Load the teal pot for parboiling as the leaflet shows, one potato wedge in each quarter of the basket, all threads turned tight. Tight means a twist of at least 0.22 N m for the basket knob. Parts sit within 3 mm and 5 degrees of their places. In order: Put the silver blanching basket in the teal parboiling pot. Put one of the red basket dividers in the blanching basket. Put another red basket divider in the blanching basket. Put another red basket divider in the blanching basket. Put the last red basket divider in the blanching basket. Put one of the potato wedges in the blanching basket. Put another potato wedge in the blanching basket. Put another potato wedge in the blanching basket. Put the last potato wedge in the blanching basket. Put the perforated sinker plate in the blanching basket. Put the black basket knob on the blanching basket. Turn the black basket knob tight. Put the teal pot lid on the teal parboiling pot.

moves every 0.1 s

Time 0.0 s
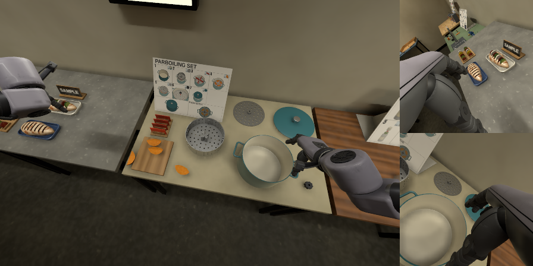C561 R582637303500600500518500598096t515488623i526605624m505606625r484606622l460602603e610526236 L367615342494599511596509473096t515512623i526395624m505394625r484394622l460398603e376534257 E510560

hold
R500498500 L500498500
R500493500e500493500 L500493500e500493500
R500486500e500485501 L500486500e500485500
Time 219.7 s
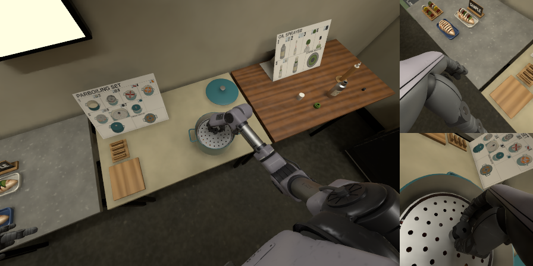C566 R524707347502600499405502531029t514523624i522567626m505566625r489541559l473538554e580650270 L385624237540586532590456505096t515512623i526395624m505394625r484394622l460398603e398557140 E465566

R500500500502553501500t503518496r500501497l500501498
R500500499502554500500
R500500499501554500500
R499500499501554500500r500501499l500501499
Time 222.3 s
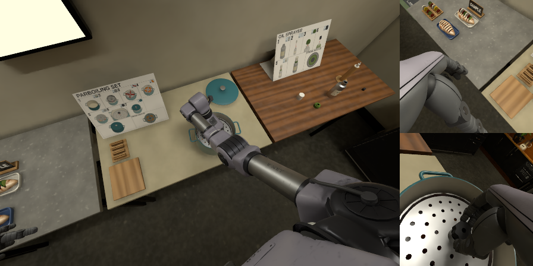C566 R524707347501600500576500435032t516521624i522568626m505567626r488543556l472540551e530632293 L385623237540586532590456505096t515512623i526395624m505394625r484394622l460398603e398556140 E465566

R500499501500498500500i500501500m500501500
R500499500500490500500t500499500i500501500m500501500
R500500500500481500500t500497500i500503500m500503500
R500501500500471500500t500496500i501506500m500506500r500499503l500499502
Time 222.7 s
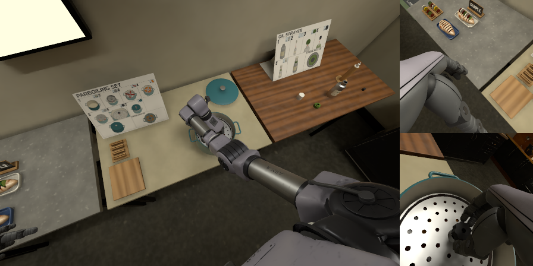C566 R524706347500600500588500452036t515519624i523570626m505569626r488543556l472540551e531634289 L385624237540586532590456505096t515512623i526395624m505394625r484394622l460398603e398556140 E465566

R500501500500463499500t500498500i500505500r500498506l501498505
R500501499500455499500t500501500r500497507l501498506
R500501499500449500500t500502500r500498506l500499505
R500500499500447500500r500499504l500500503
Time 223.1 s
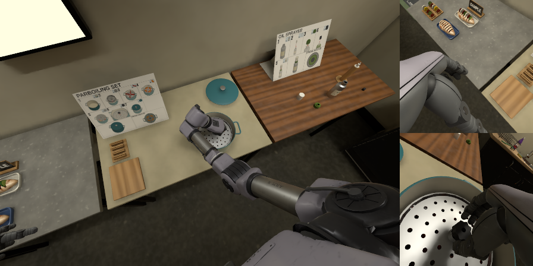C566 R524706347500600500598500518040t516519624i523574626m505574626r489540564l473538558e534644274 L385624237540586532590456505096t515512623i526395624m505394625r484394622l460398603e398556140 E465566

R500500499500445500500l500500502
R500500499500445500500
R501500500501447500500i500499500r500500501
R501500501501447500500
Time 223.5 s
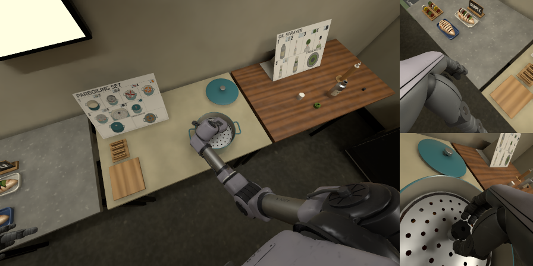C566 R524706347501600499555500584040t516519624i523574626m505574626r489540566l473538559e546652256 L385623237540586532590456505096t515512623i526395624m505394625r484394622l460398603e398556140 E465566

R500500500500446500500
R500500500500445501500
R500500501500446502500
R501500501500446501500
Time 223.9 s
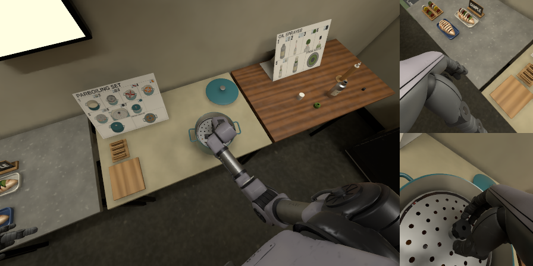C566 R524707347502600499478501597040t515519624i523574626m505574626r489540566l473538559e562655250 L385624237540586532590456505096t515512623i526395624m505394625r484394622l460398603e398556140 E465566

R500499501500445501500
R500499500499446502500
R500499500499446502500
R499499500499446501500
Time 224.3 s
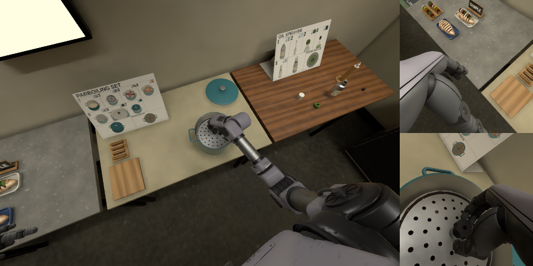C566 R524707347502600501415502552040t515519624i523574626m505574626r489540566l473538559e578652261 L385624237540586532590456505096t515512623i526395624m505394625r484394622l460398603e398557140 E465566

R499499500499445501500
R500499501498445501500
R500499501498445501500
R499498501498446501500
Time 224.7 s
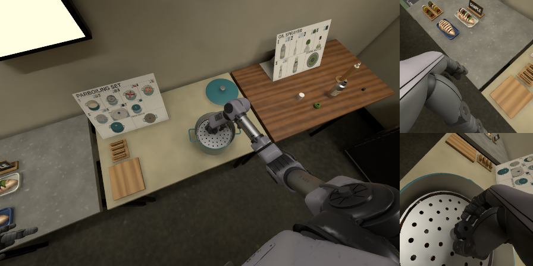C566 R524707347502600502404502474040t515519624i523574626m505574626r489540566l473538559e576646280 L385624237540586532590456505096t515512623i526395624m505394625r484394622l460398603e398557140 E465566

R499499501498447500500
R499499501498446500500
R498498500498447500500
R499498499498452499500
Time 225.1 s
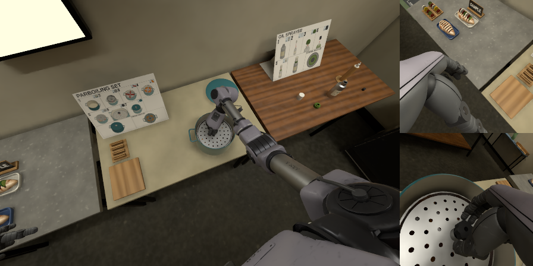C566 R524707347500600501451501413040t515519624i523574626m505574626r489540566l473538559e557638295 L385624237540586532590456505096t515512623i526395624m505394625r484394622l460398603e398556140 E465566

R499498499498457499500
R499499499499466499500
R499499499500474499500
R499499499500486499500
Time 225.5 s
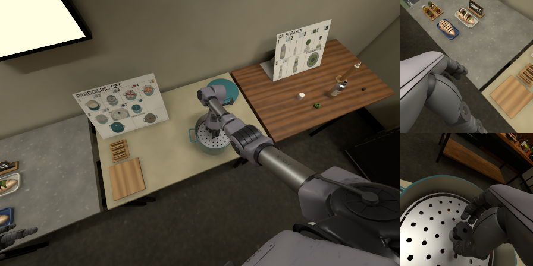C566 R524707347500600501493501400040t515519624i523574626m505574626r489540566l473538559e542630301 L385624237540586532590456505096t515512623i526395624m505394625r484394622l460398603e398556140 E465566

R500499500
hold
hold
Rt500502500i500497500m500497500
Rt500505500i499494500m500494500
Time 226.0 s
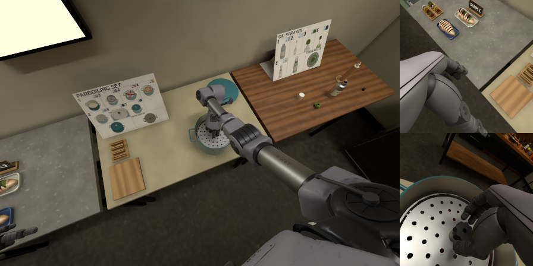C566 R524706347501600500495501400039t516520624i523573626m505573626r489540566l473538559e541629301 L385624237540586532590456505096t515512623i526395624m505394625r484394622l460398603e398556140 E465566

Ri499494500
R500500500500501500500t499504500i499493500m500494500
R500500500500509500500t500499500i500498500m500494500
R500500500500519500500t500506499i500496499m500497499r500500499
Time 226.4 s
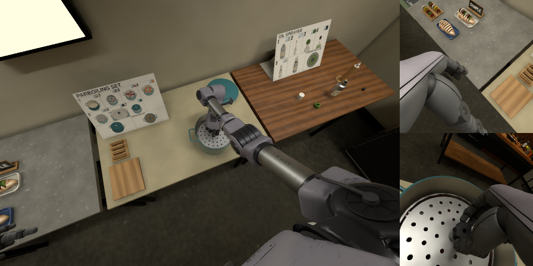C566 R524706347501600500490500401031t515521625i522568626m505568626r489540566l473538559e542630301 L385623237540586532590456505096t515512623i526395624m505394625r484394622l460398603e398557140 E465566

R500501501500529500500t501514497i499493498m500495497r500500497l500500498
R500501501500537500500t502520495i499491497m500493496
R500500501501545501500t502518496m500492497r500500497l500500497
R501500500501550501500i499490497r500500497
